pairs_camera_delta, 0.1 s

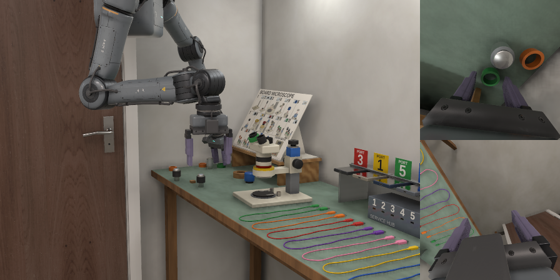R -3 54 1422, 0 99 16, -97 4 -22, 94. L 52 101 2491, 14 96 26, -64 -12 76, 59. Base. Camera 528, 0 -99 -16

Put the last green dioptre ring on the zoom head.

R: position x=+0 y=+0 z=+0 | L: position x=+1 y=+12 z=+4 rotation rx=+0.2 ry=-0.1 rz=+0.0 | base forward=+0 left=+0 turn_left=+0.0
